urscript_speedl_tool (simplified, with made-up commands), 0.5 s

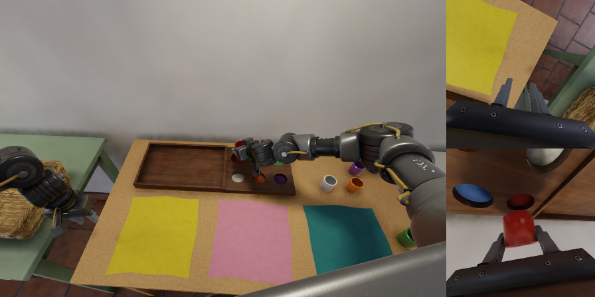R 78 665 563, -29 67 68, -90 4 -43, 59. L -438 654 249, 0 100 0, -99 0 -12, 35. Base. Head -12 50. Camera 1545, 0 77 64, 100 0 0

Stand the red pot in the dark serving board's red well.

right: speedl(in_tool([0.029, 0.013, 0.033, -0.03, -0.05, 0.05]), a=5)
right: rq_move(139)
left: speedl(in_tool([0.000, 0.000, 0.000, 0.00, 0.00, 0.00]), a=5)
left: rq_move(174)
set_base([0.000, 0.000, 0.000])
set_head([0.00, 0.00])
